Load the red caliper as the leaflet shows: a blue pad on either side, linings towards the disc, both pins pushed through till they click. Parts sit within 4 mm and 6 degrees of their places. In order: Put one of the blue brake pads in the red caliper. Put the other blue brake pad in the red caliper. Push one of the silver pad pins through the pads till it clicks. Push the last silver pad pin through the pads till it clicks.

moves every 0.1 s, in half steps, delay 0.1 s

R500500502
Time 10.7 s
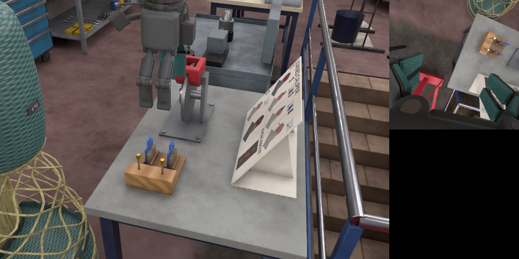C535 R490578389500600500518500598112e381533341

R500502502
R500510500e500510500
R500520500e500520500
R500528500e500530500
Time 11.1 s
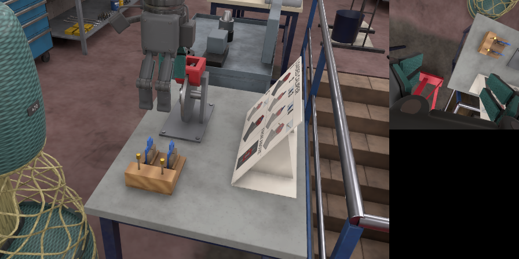C535 R490579389500600500518500598112e381534341

R500536502e500536500
R500544502e500542500
R500550502e500544498
R500546500e500542498
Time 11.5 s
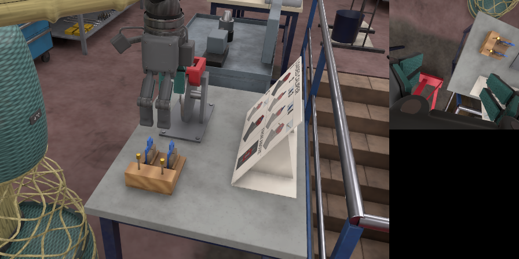C535 R490588390500600500518500598112e381542341

R500540500e500540500
R500536502e500540500
R500538502e500540500
R500542502e500540500
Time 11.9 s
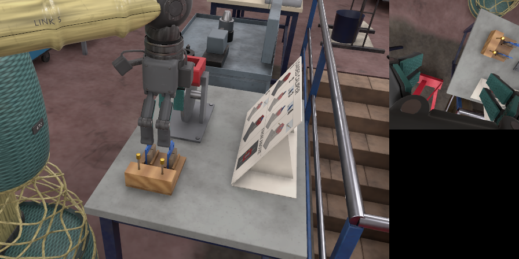C535 R490598390500600500518500598112e381551340

R500540500e500540500
R500540500e500540500
R500538502e500538500
R500536502e500538500
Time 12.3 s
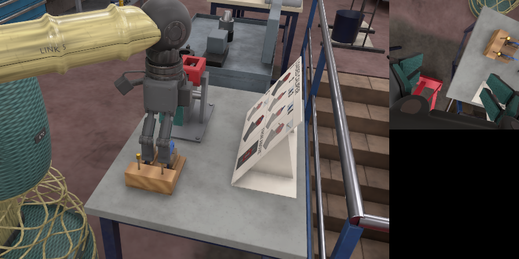C535 R490607389499600500518500598112e381560340

R500534502e500538502
R500538500e500540502
R500540500e500542500
R500542502e500542500
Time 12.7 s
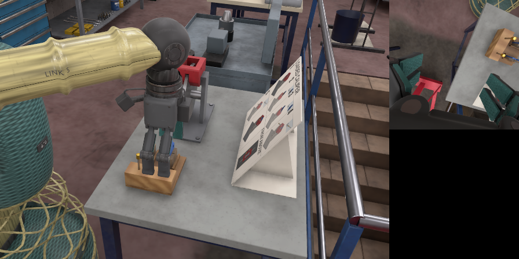C535 R490616389500600500518500598112e381569340

R500542502e500542500
R500540502e502542500
R500540500e500542500
R500542500e500542500
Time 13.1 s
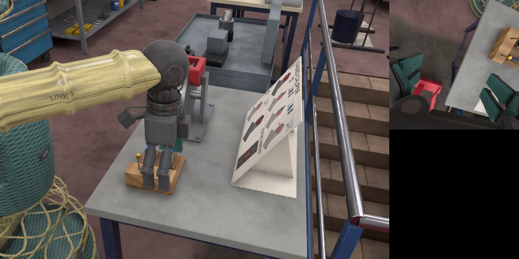C535 R490625390499600500518500598112e381578340

R500542502e500542500
R502540502e502542500
R500536500e502540500
R500528500e500538502
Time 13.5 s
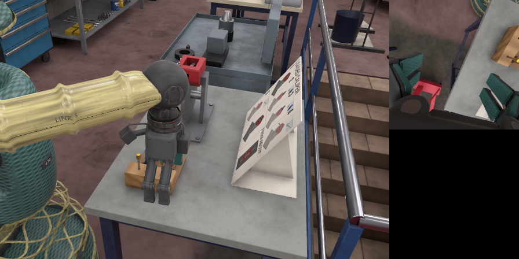C535 R490634390499600500518500598112e381587340

R500518502e500526502
R500508502e500512502
R500502502
hold
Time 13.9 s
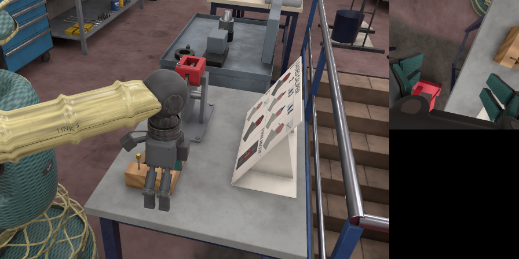C535 R490637390500600500518500598112e381593341

hold
hold
R500502516500502500500
R500504537500506500460
R501504558500520500460
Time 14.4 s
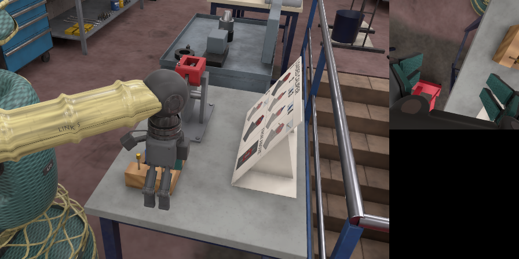C535 R490638392500600501519500598112e382593341

R499504574500534500460e514468538
R500504590500550500460e515458551
R501506603500566500460e515448567
R501508611500574500475e514442583
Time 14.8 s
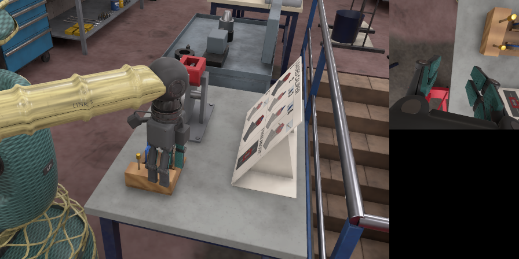C535 R490639409499600500549500587055e384585350

R500508615500578498500e511440593
R500508617500580498500e509438603
R500508617500580500500e510440609
R500508615500578498500e507446614
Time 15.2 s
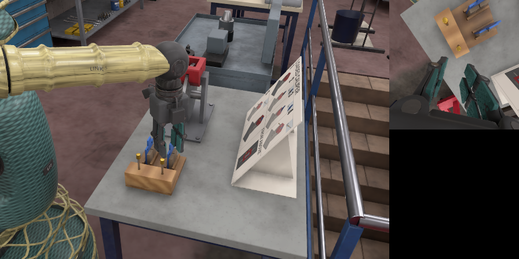C535 R490641435500600499589501545036e387572371

R501510611502576498500e504454616
R500516598502566498500e504464606
R500526582500556498500e506474590
R499542559502540498500
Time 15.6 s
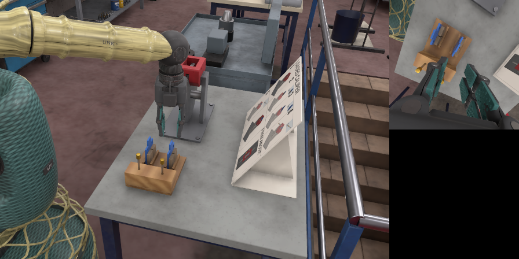C535 R490644458500600499600500492036e388561396

R501554539502524500500
R502548517
R501534506
R498514500500500498500
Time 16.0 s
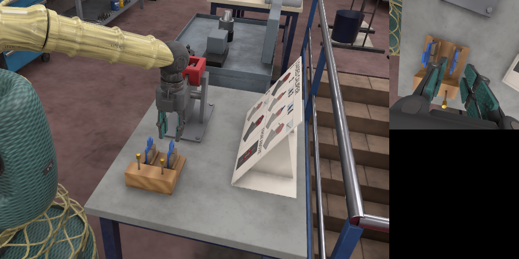C535 R490655465499600499597501476036e391560407

R500504500
hold
hold
R500510500502500500487
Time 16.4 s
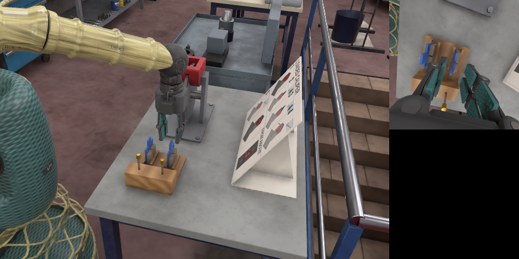C535 R490656465500600499597500476036e391560408

R500520502
R500530502e511506496
R500532502e513506497
R500528500e510504500
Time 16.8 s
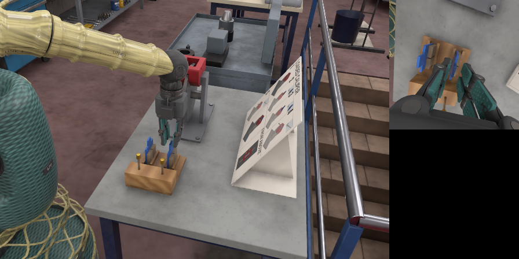C535 R490661465500600500597500476023e393560407

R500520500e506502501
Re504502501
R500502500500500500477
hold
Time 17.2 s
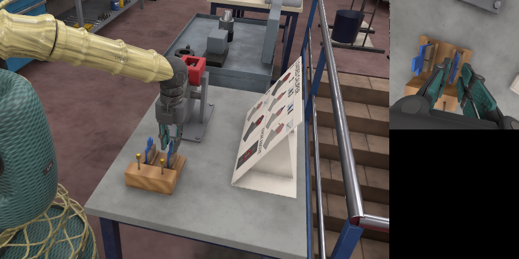C535 R490664465500600500597500476022e395561407

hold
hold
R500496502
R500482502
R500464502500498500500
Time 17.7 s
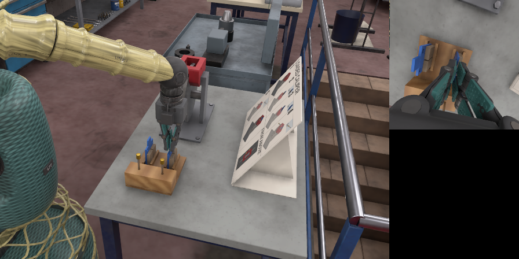C535 R490664465500600500597500476005e395561407

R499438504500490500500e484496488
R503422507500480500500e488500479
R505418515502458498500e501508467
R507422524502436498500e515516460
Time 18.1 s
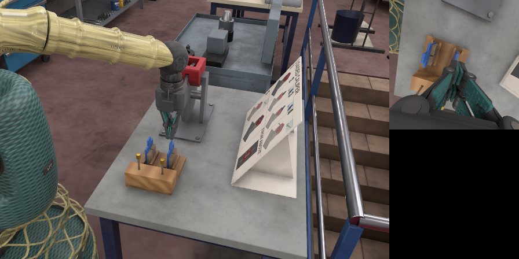C535 R490652466500600500599500484000e392560405

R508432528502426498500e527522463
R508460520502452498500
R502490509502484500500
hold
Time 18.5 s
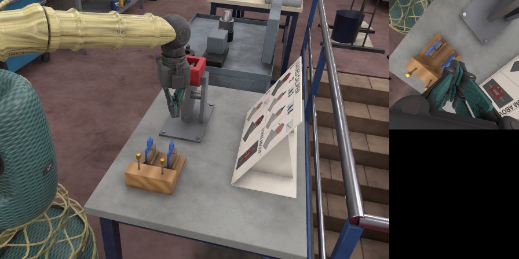C535 R492638471501600503596498527000e395564398

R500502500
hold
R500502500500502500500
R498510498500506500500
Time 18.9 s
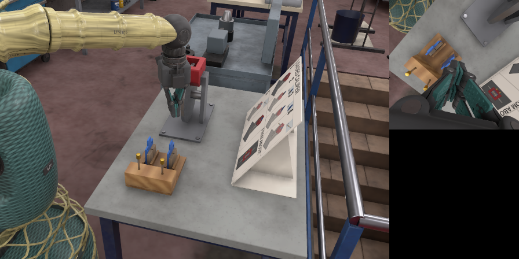C535 R492638471501600503596499529000e396564398

R497520493500514500535
R496530489498526502500
R497538487498538502500
R495544487498546502500e488488524
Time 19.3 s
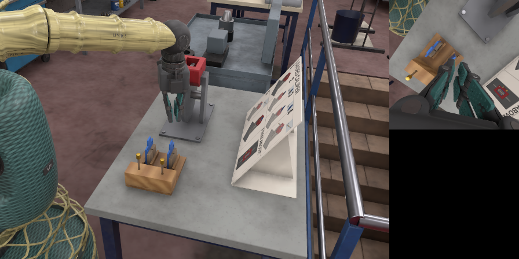C535 R491642469500600502598499518021e394563400

R495542487498546500500e488490524
R497538487498540500500e490490524
R498530489498530500500
R497524493498518500500
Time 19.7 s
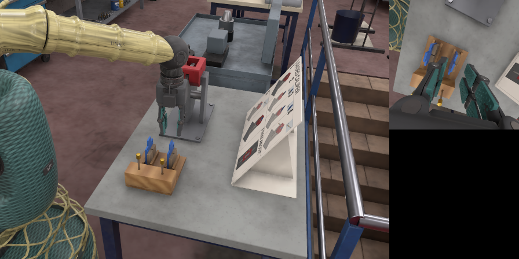C535 R491651466500600501599500484035e392561405

R497518493500508500500
hold
hold
hold
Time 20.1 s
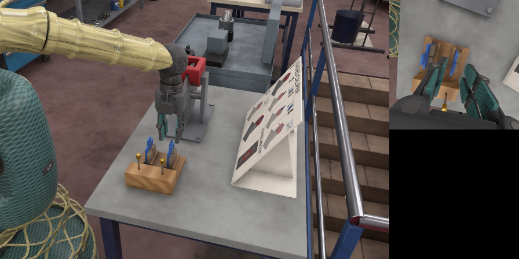C535 R490655465500600500597500476035e392560407

R500510502498500500488
R500520502
R500530502
R500534500
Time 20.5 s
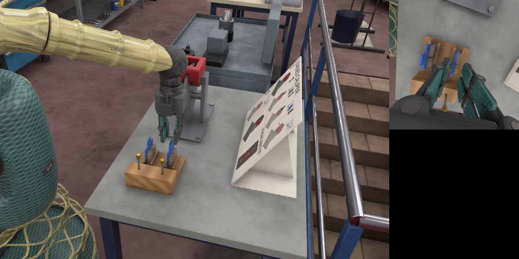C535 R490658465500600500597500476023e392560408

R500528500e513506495
R500518500e510506494
R498508500
R500502502500498500477
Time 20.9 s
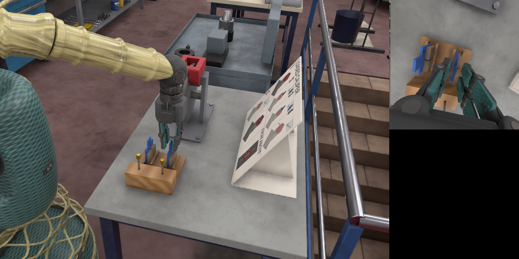C535 R490664465500600500597500476023e394561408

hold
hold
hold
R500498500
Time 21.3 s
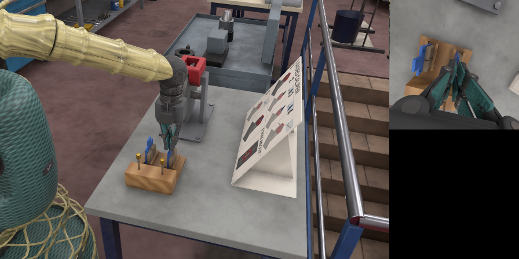C535 R490664465500600500597500477005e394561408

R500484500
R500464500
R499438504500492500500e486496491
R502418511500478500500e488500481
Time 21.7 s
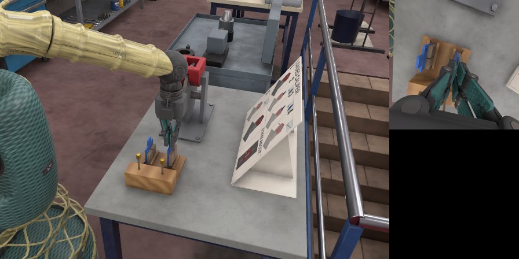C535 R490659465500600500597500477005e393560408

R504414517502456500500e501508469
R507420524504436499500e515516460
R509430531504426499500e527522461
R510436535503422497500e536524467
